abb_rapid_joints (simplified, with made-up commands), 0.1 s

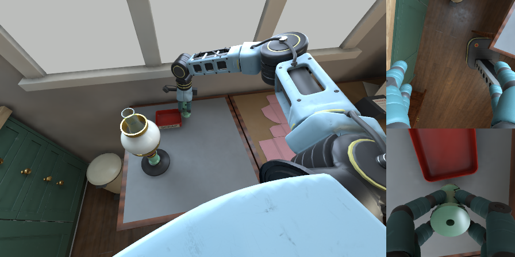R joints 93 37 -114 77 98 -69 69, 549 -228 95, 0 0 -100, 85 -52 0, 10, tips 19 -13 129, 19 14 130, -19 14 130, -19 -15 130. L joints 29 134 -12 102 -47 102 -90, 298 456 462, 0 0 -100, 0 -100 0, 112, tips 19 66 131, 19 -66 131, -19 -66 131, -19 66 131. Torso joints 756. Base. Head -28 56. Camera 115 -34 624, 49 -26 -83, -47 -88 0
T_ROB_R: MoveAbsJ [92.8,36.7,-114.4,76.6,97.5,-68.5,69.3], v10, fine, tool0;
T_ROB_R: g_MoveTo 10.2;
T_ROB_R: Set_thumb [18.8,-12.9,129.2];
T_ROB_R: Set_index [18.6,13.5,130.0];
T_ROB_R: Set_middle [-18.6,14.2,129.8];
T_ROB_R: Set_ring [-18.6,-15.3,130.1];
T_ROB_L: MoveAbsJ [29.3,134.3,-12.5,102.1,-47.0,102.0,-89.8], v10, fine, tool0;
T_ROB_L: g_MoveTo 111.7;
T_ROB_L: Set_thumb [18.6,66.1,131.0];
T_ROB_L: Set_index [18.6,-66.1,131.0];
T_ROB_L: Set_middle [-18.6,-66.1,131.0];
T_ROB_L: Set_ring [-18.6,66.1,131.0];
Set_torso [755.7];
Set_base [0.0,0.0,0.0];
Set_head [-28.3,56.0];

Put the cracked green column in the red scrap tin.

T_ROB_R: MoveAbsJ [92.3,24.5,-112.7,65.6,101.1,-71.2,70.2], v500, fine, tool0;
T_ROB_R: g_MoveTo 0.0;
T_ROB_R: Set_thumb [18.7,-3.0,125.3];
T_ROB_R: Set_index [18.6,-4.3,121.2];
T_ROB_R: Set_middle [-18.6,-2.7,121.9];
T_ROB_R: Set_ring [-18.6,4.6,121.2];
T_ROB_L: MoveAbsJ [29.1,134.4,-12.2,101.7,-46.8,102.3,-89.9], v20, fine, tool0;
Set_torso [753.6];
Set_base [0.1,0.1,0.0];
Set_head [-28.1,56.0];
